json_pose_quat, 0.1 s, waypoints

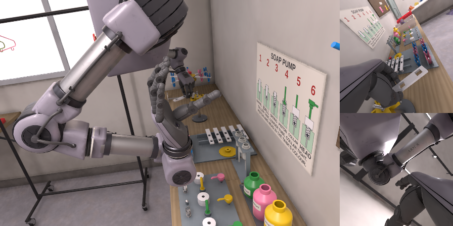R 70 -301 593, 60 -28 75, -75 12 65, 96, tips 15 -12 123, 26 105 124, 5 106 125, -16 106 122, -40 102 103. L 308 570 193, -1 0 -100, -26 97 0, 17, tips 15 -31 124, 22 -63 125, 5 -63 125, -12 -43 55, -28 -40 51. Base. Camera -64 -724 747, 18 88 -44, 96 -26 -14
{"right": {"position": [0.070, -0.301, 0.593], "rotation": [0.733, 0.319, 0.158, 0.580], "gripper": 0.096, "thumb": [0.015, -0.012, 0.123], "index": [0.026, 0.105, 0.124], "middle": [0.005, 0.106, 0.125], "ring": [-0.016, 0.106, 0.122], "little": [-0.040, 0.102, 0.103]}, "left": {"position": [0.308, 0.570, 0.193], "rotation": [0.006, 0.132, -0.991, 0.002], "gripper": 0.017, "thumb": [0.015, -0.031, 0.124], "index": [0.022, -0.063, 0.125], "middle": [0.005, -0.063, 0.125], "ring": [-0.012, -0.043, 0.055], "little": [-0.028, -0.040, 0.051]}, "base": [0.000, 0.000, 0.000]}

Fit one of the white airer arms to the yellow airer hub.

{"right": {"rotation": [0.733, 0.320, 0.156, 0.580]}, "left": {"rotation": [0.006, 0.132, -0.991, 0.001], "gripper": 0.001, "thumb": [0.018, -0.053, 0.117], "index": [0.021, -0.053, 0.122], "middle": [0.005, -0.053, 0.121], "ring": [-0.012, -0.042, 0.056], "little": [-0.027, -0.040, 0.051]}, "base": [0.000, 0.000, 0.001]}
